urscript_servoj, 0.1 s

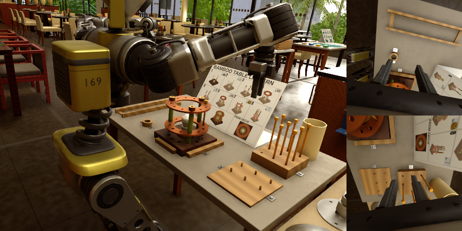R joints 119 30 -123 80 -62 78 118, 519 -187 1011, 1 0 -100, 98 20 1, 32. L joints 109 75 -98 124 -80 95 -40, 346 300 1002, 1 0 -100, 100 1 1, 51. Torso joints 396. Base. Camera -325 -745 1297, 58 72 -38, 79 -61 7
servoj([2.0757, 0.5231, -2.1500, 1.3997, -1.0850, 1.3615, 2.0675]) # right
rq_move(180) # right
servoj([1.9059, 1.3061, -1.7164, 2.1632, -1.4027, 1.6637, -0.7016]) # left
rq_move(136) # left
set_torso([0.396])
set_base([0.000, 0.000, 0.0000])

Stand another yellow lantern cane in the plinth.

servoj([2.0223, 0.5558, -2.1582, 1.2535, -1.1031, 1.3901, 1.9117]) # right
servoj([1.9062, 1.3061, -1.7161, 2.1631, -1.4021, 1.6645, -0.7015]) # left
set_base([0.000, 0.000, 0.0002])
